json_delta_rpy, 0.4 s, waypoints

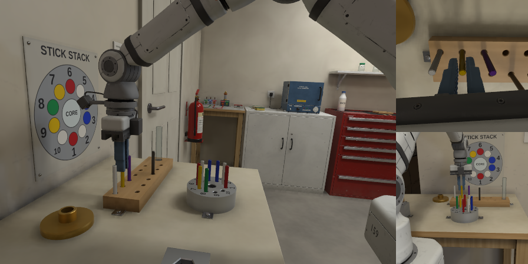R 705 -37 84, 0 -1 -100, 23 -97 1, 11. Camera 397 442 283, 25 -95 -20, -96 -26 5

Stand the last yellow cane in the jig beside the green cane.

{"arm": {"position": {"x": 0.2, "y": 0.0, "z": 4.7}, "grip": 0.00}}
